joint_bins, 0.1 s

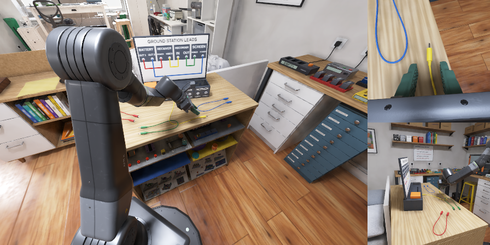R joints 70 38 89 -54 49 102, 99 -600 63, -47 -46 -75, -69 72 0, 34. Torso joints 356. Base. Head -60 45. Camera -129 -73 540, 35 -61 -71, -87 -50 0

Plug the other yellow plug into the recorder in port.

129 130 127 127 127 129 80 128 128 128 128 128 128
